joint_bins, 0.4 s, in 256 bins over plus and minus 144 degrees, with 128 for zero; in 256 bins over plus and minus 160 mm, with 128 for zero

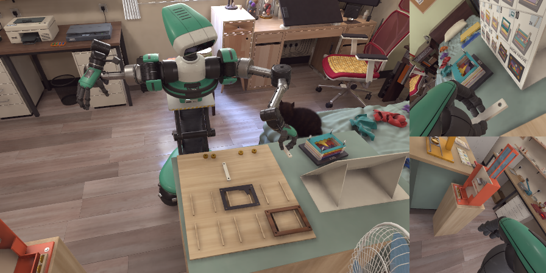R joints 135 102 -74 128 -100 116 -126, 327 -449 309, 0 0 -100, 76 -65 0, 96, tips 15 -12 123, 21 106 124, 4 106 125, -13 107 122, -28 104 102. L joints 110 50 -100 86 66 -110 124, 565 364 111, 0 0 -100, 6 -100 0, 12, tips 15 -34 124, 23 -61 125, 6 -61 125, -10 -42 56, -22 -42 51. Torso joints 192. Base. Camera 1336 -154 925, -74 13 -66, 18 98 0

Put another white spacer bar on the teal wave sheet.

128 128 128 128 128 128 128 255 128 128 128 128 128 128 128 128 128 128 128 128 128 128 128 131 137 127 124 125 131 119 0 128 128 128 128 128 128 128 128 128 128 128 128 128 128 128 130 128 128 128
